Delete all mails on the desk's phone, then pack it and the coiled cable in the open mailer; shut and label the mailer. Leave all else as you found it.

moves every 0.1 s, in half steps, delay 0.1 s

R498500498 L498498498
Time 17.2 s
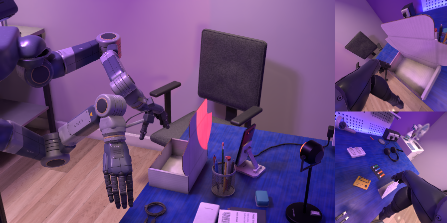C526 R465687507502600503518502402096t515488623i521606624m504606625r487607622l472604602e403684557 L482695605500600499427500432096t515512623i521394624m504394625r487393622l472396602e439633661

Lm500502500
Li498500500m500519499r500511501l500502501
Li496500500m500544485r500542494l502524507
Li495500500m502555462r502563467l506554496
Lm502540457r503550448l507561468
Li498500500m502517469l505538455
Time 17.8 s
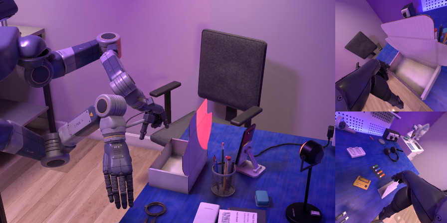C526 R465687507502600503518502402096t515488623i521606624m504606625r487607622l472604602e403684557 L482695605500600499427500432073t515512623i516395624m505452591r489457590l477451597e439633661

Ll501511465
Lm500501494l500500486
Lt500499500i500501500m500500496r500500495l500499494
L506486506500498496500t500495501i500504501
L519468515498492492500t500495501i500504501
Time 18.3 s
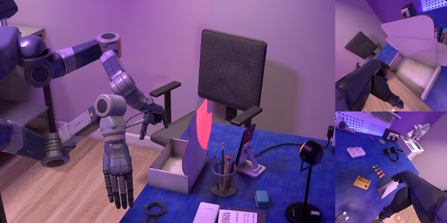C526 R465687507502600503518502402096t515488623i521606624m504606625r487607622l472604602e403684557 L482694606501600499427500431069t515510623i516397624m506456575r490460567l478461560e438633661

L533446526497488486500
L544432534495484482500e483472515
L550424538495482480500e483468513
L550422538495482480500e486470509
L550422538495482480500e488476507
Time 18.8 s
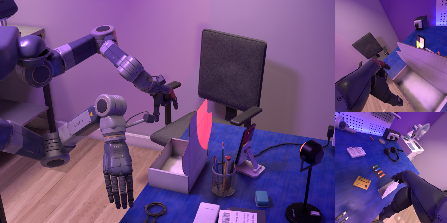C526 R465687507502600503518502402096t515488623i521606624m504606625r487607622l472604602e403684557 L496676615517598496439508421064t515507624i516399625m506456575r490460566l478461560e434626665

L550422538495482478500e492488506
L550424536495482478500e498498502
L550424538495482480500e502500498
L545434532497484482500e504502496
L533450524499488486500e506502494
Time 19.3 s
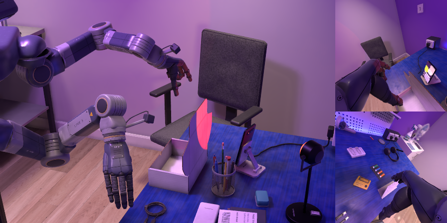C526 R465687507502600503518502402096t515488623i521606624m504606625r487607622l472604602e403684557 L511656625536593496455513412064t515507624i516399625m506456575r490460566l478461560e433624665

L517468513498494490500
hold
L498496500
L498498498
hold
Le506512496
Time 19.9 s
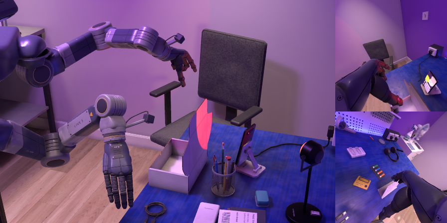C526 R465687507502600503518502402096t515488623i521606624m504606625r487607622l472604602e403684557 L513652627540592496458514411064t515507624i516399625m506456575r490460566l478461560e433624665

Le510530496
Le514540493
hold
hold
hold
